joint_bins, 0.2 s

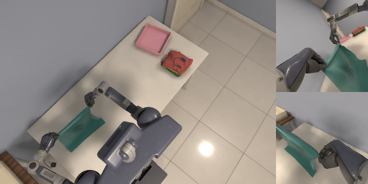R joints 26 31 -35 83 39 -82 10, 525 -113 259, -27 37 -89, 95 22 -21, 0, tips 15 42 122, 21 56 125, 4 54 125, -12 50 121, -28 53 109. L joints 53 27 -38 72 91 -81 -84, 518 192 286, 27 -56 -79, -34 71 -62, 0, tips 16 -42 126, 22 -51 126, 4 -51 127, -12 -47 121, -28 -49 109. Torso joints 774. Base. Camera -78 91 1747, 26 -32 -91, -74 -67 2

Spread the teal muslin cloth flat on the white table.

128 132 129 132 129 122 132 0 128 128 128 128 128 128 128 128 128 128 128 128 128 128 128 128 130 129 134 128 127 135 0 128 128 128 128 128 128 128 128 128 128 128 128 128 128 128 119 128 128 128
